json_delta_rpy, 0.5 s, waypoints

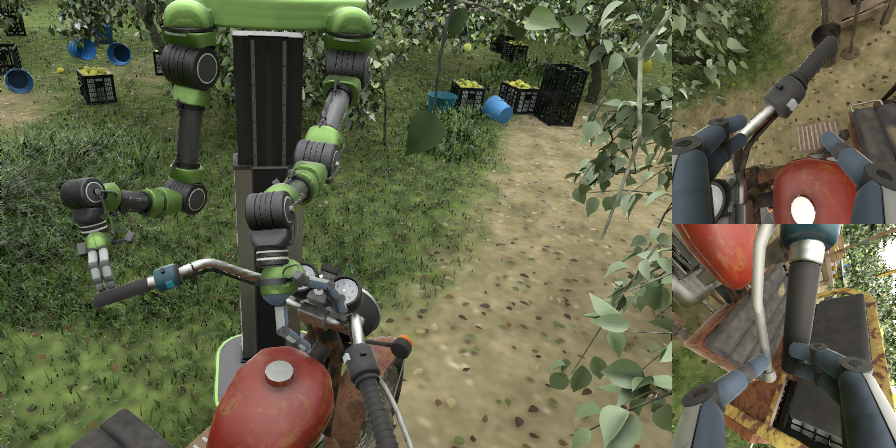R 532 -407 1108, 82 26 -51, 52 2 85, 23, tips 0 -25 143, 12 14 142, -12 17 142. L 815 46 1203, 30 63 -72, 54 -73 -42, 80, tips 0 50 145, 12 -48 147, -12 -48 147. Camera 1512 -86 1818, -85 18 -49, 17 98 6

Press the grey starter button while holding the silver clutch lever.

{"right": {"position": {"x": 14.0, "y": 0.5, "z": 1.7}, "rotation": {"roll": 0.1, "pitch": 0.0, "yaw": 0.1}, "grip": 0.03, "thumb": {"thumb_x": 0.0, "thumb_y": 18.5, "thumb_z": -6.4}, "index": {"index_x": 0.0, "index_y": -2.5, "index_z": -1.1}, "middle": {"middle_x": 0.0, "middle_y": -8.5, "middle_z": -0.7}}, "left": {"position": {"x": 19.2, "y": 22.9, "z": -11.7}, "rotation": {"roll": -0.4, "pitch": -0.7, "yaw": 3.8}, "thumb": {"thumb_x": 0.0, "thumb_y": 0.5, "thumb_z": 0.4}, "index": {"index_x": 0.0, "index_y": -0.5, "index_z": 0.0}, "middle": {"middle_x": 0.0, "middle_y": -0.4, "middle_z": -0.6}}}
